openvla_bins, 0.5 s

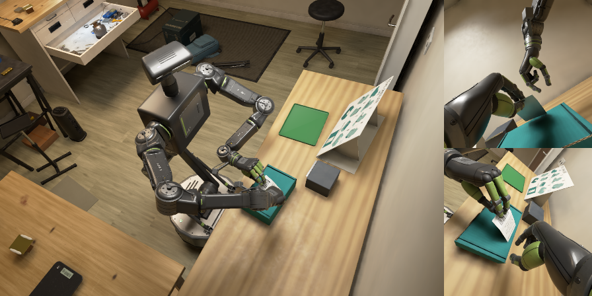R 191 227 1228, 7 63 77, 66 -61 44, 11, tips 15 28 124, 15 65 125, 6 44 74, -10 40 66, -22 39 60. L 168 145 1291, 70 72 -2, -28 30 91, 0, tips 15 -39 124, 24 -50 125, 7 -51 126, -10 -43 56, -22 -41 51. Base. Camera 2138, -11 -60 -79

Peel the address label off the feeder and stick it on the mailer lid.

128 128 128 128 128 128 29 128 128 128 128 128 128 128 128 128 128 128 128 128 128 128 117 142 168 118 138 121 0 128 128 128 128 128 128 128 128 128 128 128 128 128 128 128 128 128 128
